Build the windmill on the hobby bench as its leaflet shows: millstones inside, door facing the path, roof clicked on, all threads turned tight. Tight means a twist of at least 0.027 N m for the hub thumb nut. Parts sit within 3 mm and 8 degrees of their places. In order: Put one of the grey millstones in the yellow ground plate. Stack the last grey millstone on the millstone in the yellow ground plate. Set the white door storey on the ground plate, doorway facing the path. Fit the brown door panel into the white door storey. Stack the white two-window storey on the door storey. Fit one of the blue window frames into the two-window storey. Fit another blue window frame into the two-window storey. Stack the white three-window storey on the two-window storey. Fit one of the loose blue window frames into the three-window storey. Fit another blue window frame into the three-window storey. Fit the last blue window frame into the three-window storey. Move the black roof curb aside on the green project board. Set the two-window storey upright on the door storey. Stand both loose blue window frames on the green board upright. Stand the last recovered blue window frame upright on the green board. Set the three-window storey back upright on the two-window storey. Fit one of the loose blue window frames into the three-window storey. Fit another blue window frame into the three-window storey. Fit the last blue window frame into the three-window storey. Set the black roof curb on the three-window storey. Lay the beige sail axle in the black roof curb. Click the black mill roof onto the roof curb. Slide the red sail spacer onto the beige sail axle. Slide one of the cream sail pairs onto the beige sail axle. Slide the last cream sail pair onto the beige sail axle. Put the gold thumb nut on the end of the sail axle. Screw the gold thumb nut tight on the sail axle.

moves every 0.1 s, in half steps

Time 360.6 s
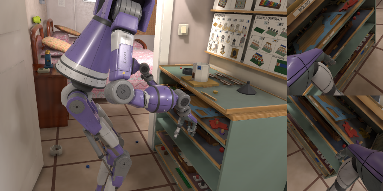C520 R558642502486599490579517559096t515490624i523605625m507605626r490540566e481576461 L525642615483599502402483506096t515511623i523400626m506395626r490459566e437574614

R498500500e470524572
Re486510538
hold
hold
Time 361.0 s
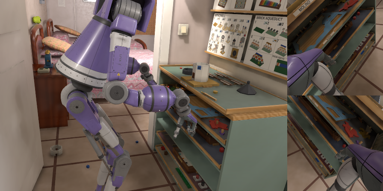C520 R558642502486599490579517559096t515490624i523605625m507605626r490540566e477579471 L525642615483599502402483506096t515511623i523400626m506395626r490459566e437574614

hold
hold
B500500504
B499501512
B498503522
